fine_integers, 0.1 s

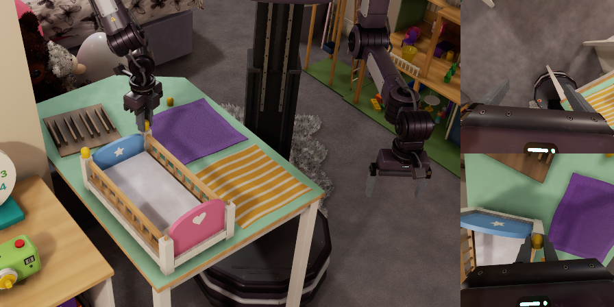R 171 -372 873, 0 0 -100, -84 54 0, 21. L 450 264 909, 0 -1 -100, 0 -100 1, 110. Base. Camera 1531 -169 1964, -75 2 -66, 0 100 4
17072,-37181,87254,-14988,27587,-43,2133,44993,26382,90882,31329,-34,-29,11000,0,0,0

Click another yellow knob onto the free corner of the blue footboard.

17107,-37175,87288,-14986,27587,-48,3633,44977,26388,90885,31325,-32,-19,11000,-5,9,2
